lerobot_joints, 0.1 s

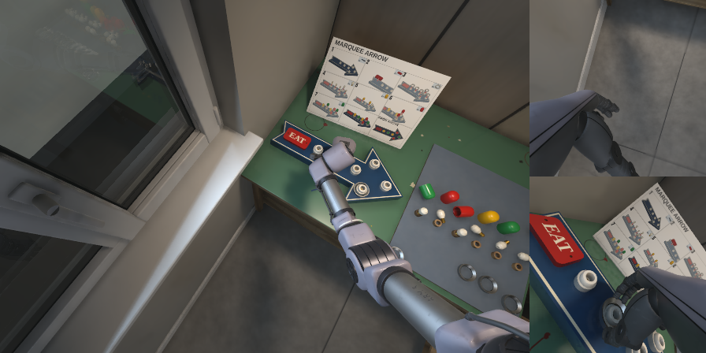R joints 17 4 56 -31 -49 45, 540 -388 870, -10 -16 -98, 84 -55 0, 47, tips 15 15 124, 23 77 125, 5 78 125, -12 43 56, -28 40 51. L joints -34 0 51 6 -32 0, -168 256 660, -79 -9 -61, -61 -3 79, 96, tips 15 12 123, 26 -105 124, 5 -106 125, -16 -106 122, -40 -102 103. Torso joints 646. Base. Camera 214 -15 1733, 35 -10 -93, -27 -96 0
{"right_j1.pos": 17.2, "right_j2.pos": 4.0, "right_j3.pos": 55.6, "right_j4.pos": -31.3, "right_j5.pos": -49.3, "right_j6.pos": 45.1, "right_grip.pos": 49, "right_thumb_x.pos": 15.2, "right_thumb_y.pos": 15.4, "right_thumb_z.pos": 124.4, "right_index_x.pos": 23.2, "right_index_y.pos": 77.4, "right_index_z.pos": 125.3, "right_middle_x.pos": 5.0, "right_middle_y.pos": 78.1, "right_middle_z.pos": 125.5, "right_ring_x.pos": -11.8, "right_ring_y.pos": 43.0, "right_ring_z.pos": 56.1, "right_little_x.pos": -27.7, "right_little_y.pos": 40.0, "right_little_z.pos": 51.1, "left_j1.pos": -34.5, "left_j2.pos": 0.1, "left_j3.pos": 50.7, "left_j4.pos": 6.1, "left_j5.pos": -31.8, "left_j6.pos": -0.3, "left_grip.pos": 100, "left_thumb_x.pos": 15.0, "left_thumb_y.pos": 12.1, "left_thumb_z.pos": 123.1, "left_index_x.pos": 25.9, "left_index_y.pos": -105.5, "left_index_z.pos": 124.4, "left_middle_x.pos": 5.0, "left_middle_y.pos": -106.2, "left_middle_z.pos": 125.3, "left_ring_x.pos": -16.1, "left_ring_y.pos": -106.4, "left_ring_z.pos": 121.7, "left_little_x.pos": -39.7, "left_little_y.pos": -102.0, "left_little_z.pos": 103.2, "t1.pos": 646.1, "forward.pos": 0.0, "left.pos": 0.0, "turn_left.pos": 0.0}

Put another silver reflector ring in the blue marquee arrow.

{"right_j1.pos": 14.9, "right_j2.pos": 5.9, "right_j3.pos": 59.3, "right_j4.pos": -24.2, "right_j5.pos": -47.0, "right_j6.pos": 43.8, "right_grip.pos": 34, "right_thumb_x.pos": 16.8, "right_thumb_y.pos": 42.3, "right_thumb_z.pos": 118.5, "right_index_x.pos": 22.3, "right_index_y.pos": 63.7, "right_index_z.pos": 122.5, "right_middle_x.pos": 5.0, "right_middle_y.pos": 64.1, "right_middle_z.pos": 122.1, "right_ring_x.pos": -11.7, "right_ring_y.pos": 43.0, "right_ring_z.pos": 56.1, "right_little_x.pos": -27.5, "right_little_y.pos": 40.0, "right_little_z.pos": 51.0, "left_j1.pos": -34.5, "left_j2.pos": 0.0, "left_j3.pos": 50.7, "left_j4.pos": 6.0, "left_j5.pos": -31.7, "left_j6.pos": -0.3, "left_grip.pos": 100, "left_thumb_x.pos": 15.0, "left_thumb_y.pos": 12.0, "left_thumb_z.pos": 123.1, "left_index_x.pos": 25.9, "left_index_y.pos": -105.4, "left_index_z.pos": 124.4, "left_middle_x.pos": 5.0, "left_middle_y.pos": -106.2, "left_middle_z.pos": 125.3, "left_ring_x.pos": -16.1, "left_ring_y.pos": -106.4, "left_ring_z.pos": 121.7, "left_little_x.pos": -39.7, "left_little_y.pos": -102.0, "left_little_z.pos": 103.2, "t1.pos": 646.1, "forward.pos": 0.0, "left.pos": -0.1, "turn_left.pos": 0.0}
